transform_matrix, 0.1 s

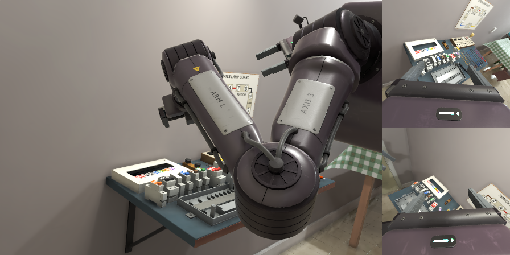R 466 -108 447, 68 52 -51, 73 -56 40, 110. L 416 222 295, 61 -61 -50, -51 -79 34, 110. Base. Camera -216 775 458, 73 -65 -22, -64 -76 12
right matrix: 0.080 0.726 0.683 0.466 0.642 -0.562 0.521 -0.108 0.763 0.397 -0.511 0.447; gripper: 0.110
left matrix: 0.600 -0.512 0.614 0.416 -0.046 -0.789 -0.612 0.222 0.799 0.339 -0.497 0.295; gripper: 0.110
base: 0.000 0.000 0.000

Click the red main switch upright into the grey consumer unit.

right matrix: 0.077 0.724 0.686 0.464 0.643 -0.562 0.521 -0.108 0.762 0.401 -0.508 0.448
left matrix: 0.599 -0.513 0.615 0.414 -0.046 -0.789 -0.613 0.222 0.799 0.339 -0.496 0.295
base: 0.033 -0.004 0.031
